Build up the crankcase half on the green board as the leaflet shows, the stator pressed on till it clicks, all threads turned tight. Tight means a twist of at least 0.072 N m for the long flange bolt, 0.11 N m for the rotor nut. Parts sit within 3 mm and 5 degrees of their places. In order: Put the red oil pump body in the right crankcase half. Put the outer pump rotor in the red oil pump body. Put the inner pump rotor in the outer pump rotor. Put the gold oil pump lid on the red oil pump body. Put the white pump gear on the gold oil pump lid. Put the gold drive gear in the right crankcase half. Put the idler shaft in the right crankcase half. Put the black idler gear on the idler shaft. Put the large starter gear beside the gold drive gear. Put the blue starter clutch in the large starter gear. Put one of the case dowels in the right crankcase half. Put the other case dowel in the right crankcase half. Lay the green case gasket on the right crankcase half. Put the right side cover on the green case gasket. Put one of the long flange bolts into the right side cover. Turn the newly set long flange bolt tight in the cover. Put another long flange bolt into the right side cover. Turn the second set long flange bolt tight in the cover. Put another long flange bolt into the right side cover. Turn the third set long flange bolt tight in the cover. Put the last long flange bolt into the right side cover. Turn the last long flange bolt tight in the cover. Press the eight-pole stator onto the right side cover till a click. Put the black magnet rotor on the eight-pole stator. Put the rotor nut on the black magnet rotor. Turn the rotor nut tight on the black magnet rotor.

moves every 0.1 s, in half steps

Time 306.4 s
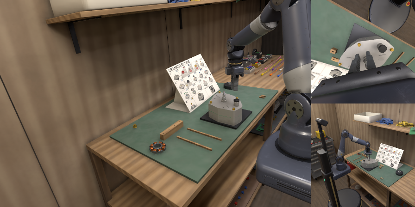C524 R589606499500600500500500400025e609503432

R424466458500498500540
R403480448500500500540
R391492440500500500540
R390500438499498501540
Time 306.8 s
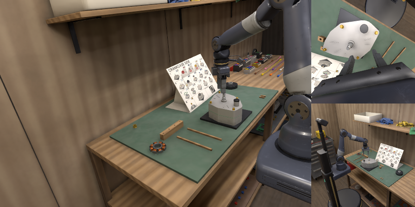C524 R567603488500600500500500400061e604501425

R390508438500498503540
R388512440500498503532
R388516440
R389522441
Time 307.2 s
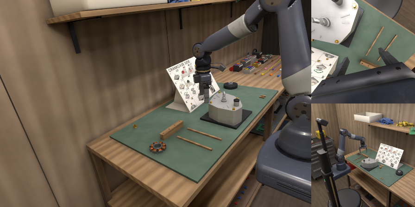C524 R543605474500600500502500400096e596503424

R391526440
R389530441499498501500
R391534443
R391538443
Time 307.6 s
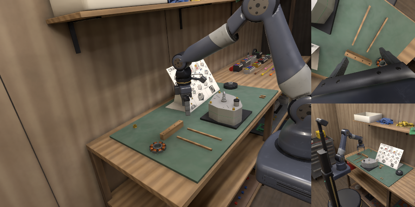C524 R522611463500600500503500400097e582508425

R394540443
R392542441501498501500
R398544444
R405548449
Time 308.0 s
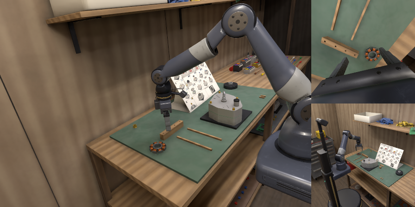C524 R496621449500600501503501400097e565517423

R421550458499500501500
R443552471
R468548483
R485546492
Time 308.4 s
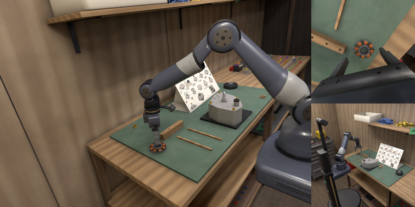C524 R485631443500600500503500400097e553527422

R496534498
R501514499
hold
R503498500
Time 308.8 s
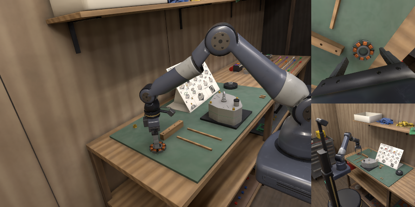C524 R484636442500600500503500400097e550529422

hold
hold
hold
R504496502
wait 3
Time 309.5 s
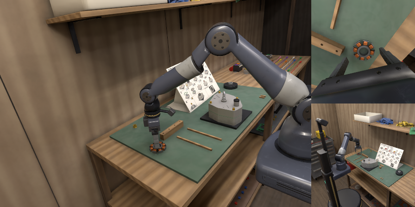C524 R484635443500600500503500400097e551529423

R504510499500478500500
R503522497500458500500
R500532497500458500500
R501536499500468500500
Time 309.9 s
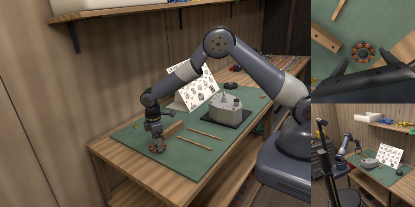C524 R484641442500600500529500404097e549531423

R503532500499482501500
R503522500500494503469
R503510500
R501502499500500500500
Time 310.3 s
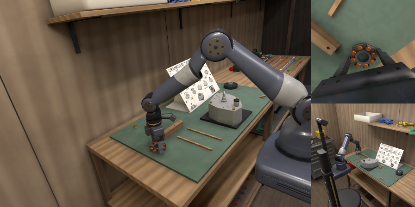C524 R484645442499600500534500406078e547534423

hold
R503498500
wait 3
R504478502
R506456503
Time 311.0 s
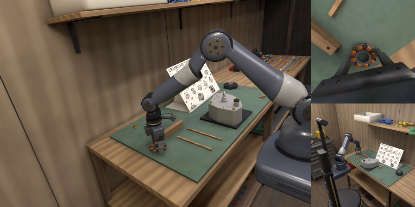C524 R484644442500600500534500406077e548533423

R512442508500498500500
R525442512500496500500
R540442523500494500500
R555444534500492500500
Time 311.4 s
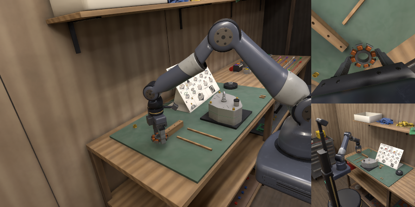C524 R489632445500600500537500407077e555525423

R574442546500490500500
R588442555500488500500
R596442558500488500500
R599444561500486500500
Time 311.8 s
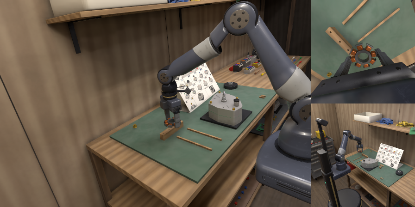C524 R507621457499600500545500411077e570514426

R599448561500486500500
R602450561501486499500
R603456563501486499500
R602460564500484500500
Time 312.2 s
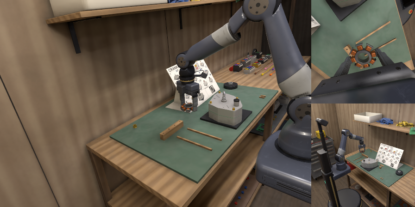C524 R529610470499600500554501416077e585507427

R603464566500484500500
R606470566501484499500
R606476566500486497500
R607480567500486497500
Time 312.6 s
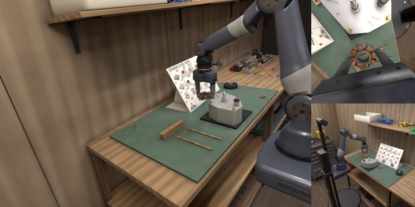C524 R551604484499600500564500423077e597503427

R605482567500484500500
R603484566500484500500
R588496555501488499500
R569514543501490499500
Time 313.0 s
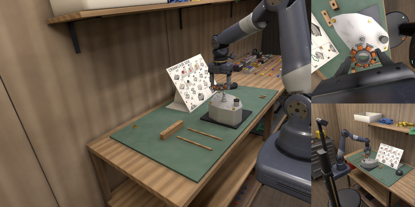C524 R573602498499600500572500430077e604503431

R537540523
R512558508
R500558500
R500546500
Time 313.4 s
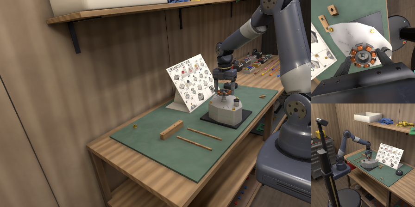C524 R577613501500600500573500432077e603506437

R500524500
hold
hold
hold
hold
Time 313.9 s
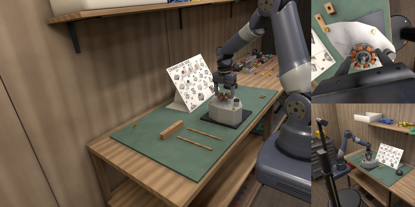C524 R577616501500600500573500432077e602507439

R500498497
hold
hold
hold
R500504500
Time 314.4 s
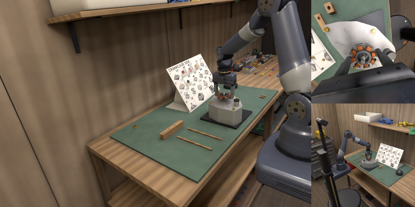C524 R577617501500600500573500432077e602507439

R500512500
R500516500
R501514499
R500508497
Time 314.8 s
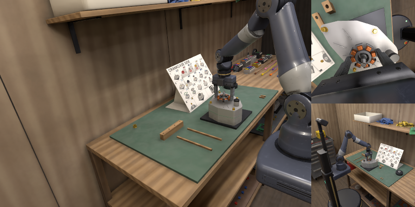C524 R577619501500600500573500432077e601508441

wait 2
R501498499
R501492499
R501490499
hold
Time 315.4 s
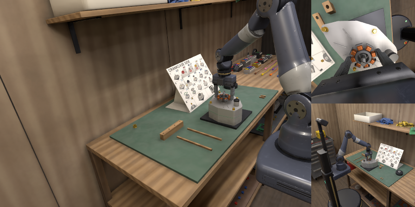C524 R577619501500600500573500432077e602507440

hold
hold
R501504499
R501510499
R501508499500498500500
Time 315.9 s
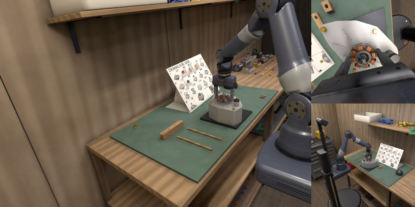C524 R577620501500600500573500432077e601508441

hold
hold
hold
R500500500
R500502500500502500500
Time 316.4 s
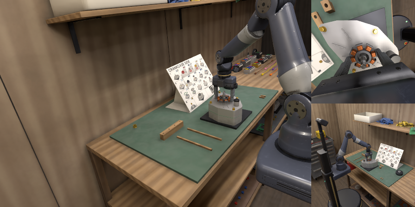C524 R577621501500600500574500433077e601508441

R500504500
R501504499
R501502499
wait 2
R501506499
R501510499
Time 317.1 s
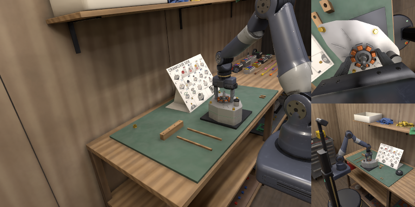C524 R577622501499600500573501432077e601508442

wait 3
R501514499
R501516499
hold
R500516500
hold
hold
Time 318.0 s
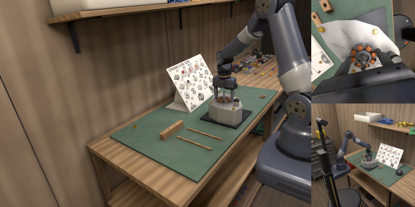C524 R577622501499600500573501432077e601508442

R500504500
R500496500
R500494500
hold
hold
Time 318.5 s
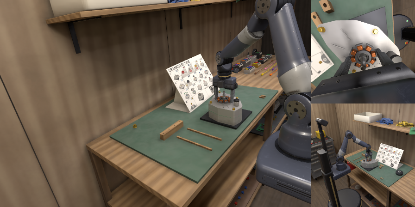C524 R577622501499600500573501432077e601508442

R500496500500500500510
R500496500500500500506
R500496497
hold
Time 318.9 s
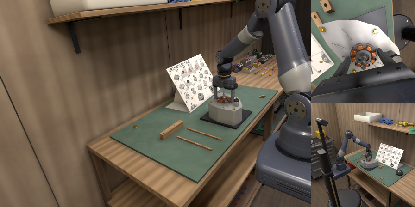C524 R577621501499600500573501432083e601508442

R501490499
R501474499
R501458499
R501444499
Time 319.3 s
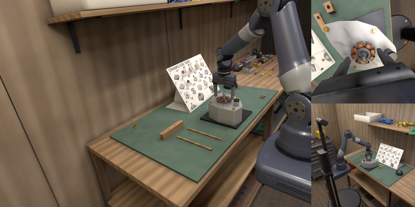C524 R577616501499600501573501432083e602507439

R501444499
R501458499
R500474500
hold
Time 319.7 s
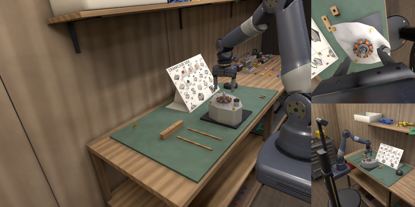C524 R577607501499600500573501432083e604504434

hold
R501500499
hold
B500497500
B500488500
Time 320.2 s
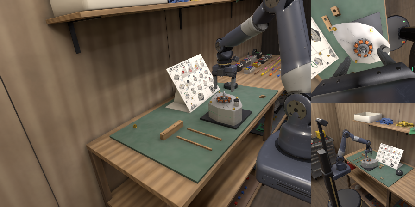C524 R577607501500600500573501432083e604504434

B500474500
B500462500
B501452500
B501445500
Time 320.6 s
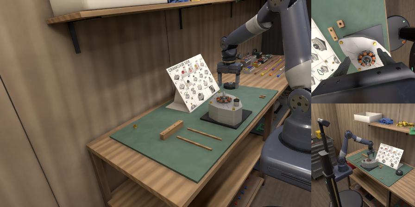C524 R587607512500600500573501432083e614504446

B500439500
B500438500
B500441500
B501445500
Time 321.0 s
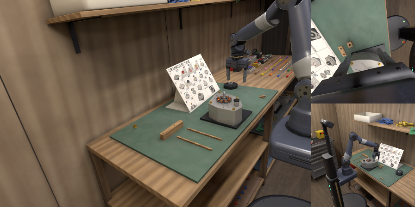C524 R603607530499600500573501432083e632504465

B501452500
B500463500
B500475500
B500488500
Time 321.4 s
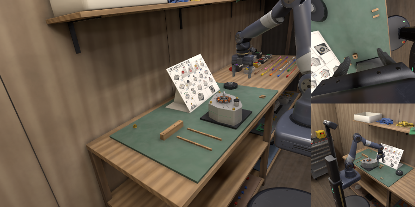C524 R617607545499600500573501432083e644504478

hold
hold
hold
hold
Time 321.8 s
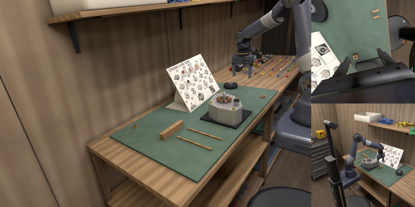C524 R617607545499600500573501432083e644504479

R502490520500498500471
R505486544
R509502578500496500500
R511522607500494500500
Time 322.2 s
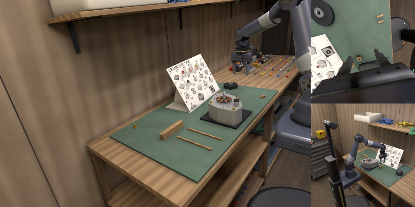C524 R618605555499600500575501434063e643507486

R510534621500494500500
R510536624500494500500
R510534624501494499500
R511534625503494500500
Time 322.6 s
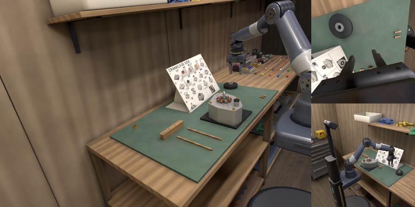C524 R620613582500600500578500437054e641523507

R510538618501494501500
R511540609501494501500
R507544585503494500500
R505546555
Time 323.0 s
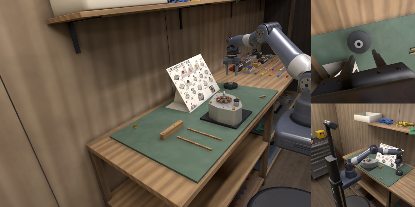C524 R622622606499600500580500441054e640546525

R503546530
R501542513
R500524503
hold
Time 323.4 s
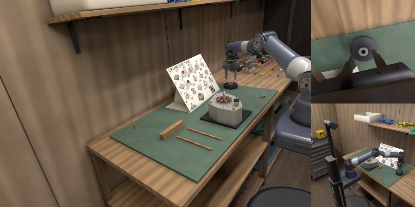C524 R622630611499600500581501441054e640555529

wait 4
R500498497
hold
hold
R502512496
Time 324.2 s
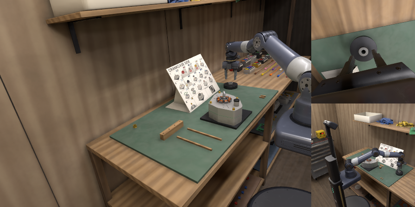C524 R622630610499600501581501441054e640555529

R502526496
R502530496499500499500
R501528499
R501522499
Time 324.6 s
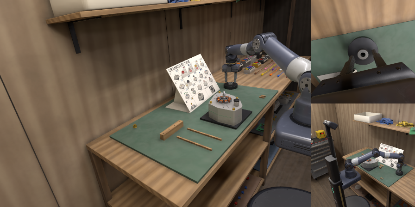C524 R622637610500600500581500441054e639557530

R500516497
R500508497
hold
hold
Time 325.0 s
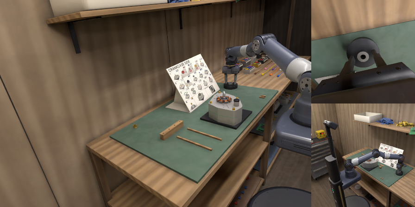C524 R622639610500600500581500441054e639558531

R501498499501500501468
hold
hold
hold
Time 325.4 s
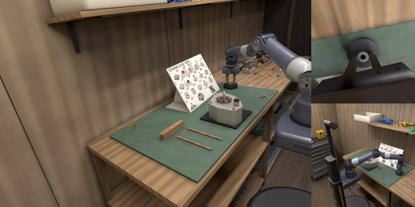C524 R622639610500600501581501441033e640558531

hold
hold
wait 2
R500476497
R499456493
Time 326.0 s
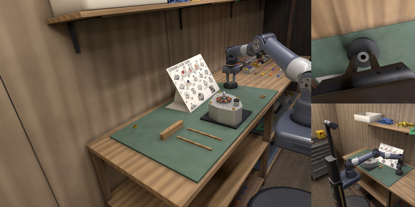C524 R622637610500600500581500441033e640557530

R495440486
R491438476500498500500
R483436458
R476440441
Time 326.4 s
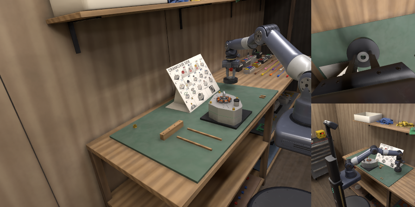C524 R619625603500600500581500442033e639546525

R467442419
R461442401500498500500
R458442392
R455444392500498500500
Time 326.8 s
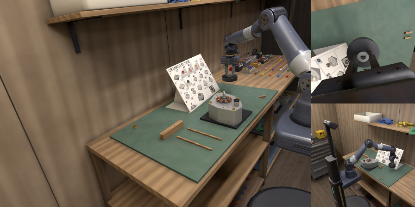C524 R612615585500600501582501442033e637526510

R455446392
R457450393499498499500
R457454390
R455458389499498501500
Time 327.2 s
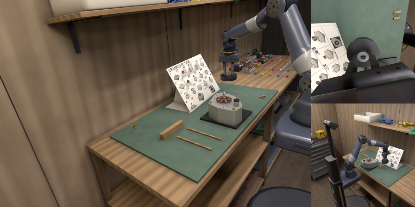C524 R601605558500600500582500443033e635512492

R455462389
R455466389500498500500
R453472386
R453474386500498500500
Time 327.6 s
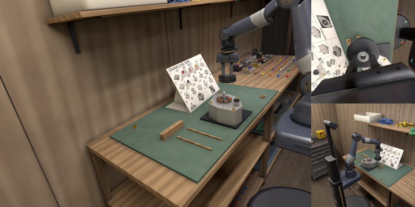C524 R591599533500600501583500445033e637504475

R453478386499498501500
R453480386499498501500
R454482390
R458486400500498500500
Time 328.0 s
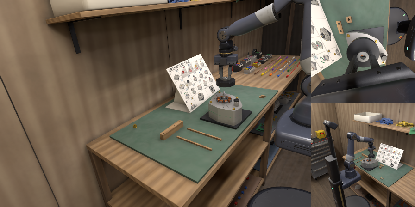C524 R581596509500600501584501446033e640500462

R468504426
R481524455
R491534481
R497534497
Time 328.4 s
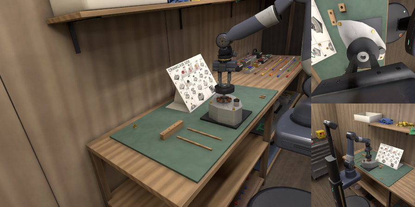C524 R578602500500600500584500446033e638500459

R501520501
hold
R500494500500498500500
hold
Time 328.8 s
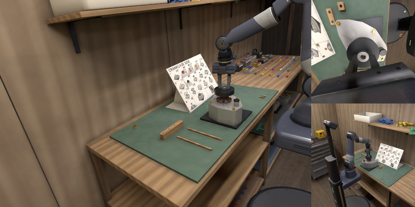C524 R578604500500600500585500447033e637501460

hold
hold
hold
R504496502
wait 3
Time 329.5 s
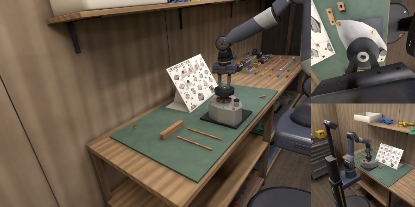C524 R578604500500600500585500447033e637501460

R501504501
R500512503
R500514503
R500512500
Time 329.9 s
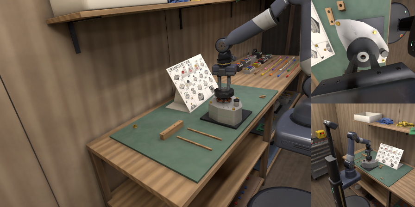C524 R577607501500600500585500447033e635501461

R501512499
R504510499
R503506500
hold
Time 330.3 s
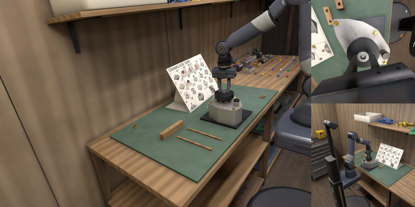C524 R578610501500600500585500447033e634502462

hold
hold
R503502500
R501508499
R501504499
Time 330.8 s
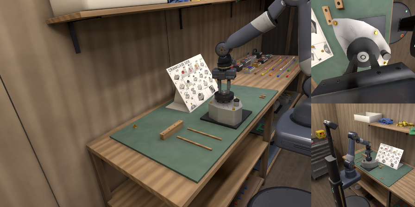C524 R577611501500600500585500447033e633502463

R503498500
hold
hold
R500502500
R500508500
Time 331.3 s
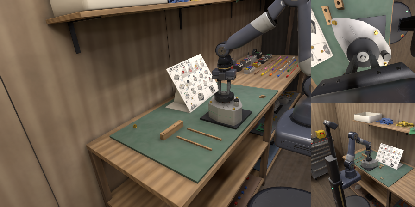C524 R577612501500600500585500447033e633502463

R503510500
R503506500
R503502500
R501498499
